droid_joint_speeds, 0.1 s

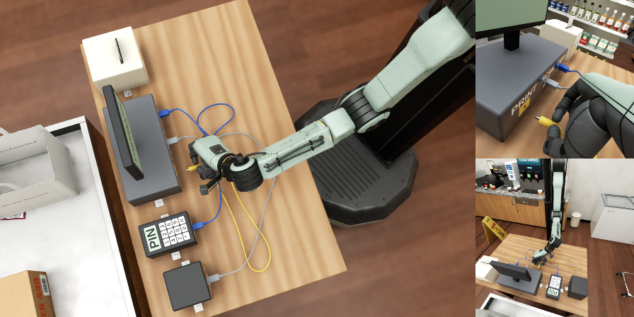R joints 11 16 79 -39 -82 103, 615 -240 41, 32 -9 -94, -28 -96 0, 0, tips 23 42 130, 25 67 131, 8 54 76, -14 51 68. Torso joints 786. Base. Camera 751 93 1423, -17 -19 -97, -76 65 0

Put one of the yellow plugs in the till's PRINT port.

[0.03, 0.19, -0.29, -0.03, -0.03, 0.16, 1.00, 0.000, 0.000, 0.000, 0.000, 0.000, 0.000, 0.000, 0.000, 0.000, 0.000, 0.000, 0.000, 0.000, 0.000, 0.000, 0.00]
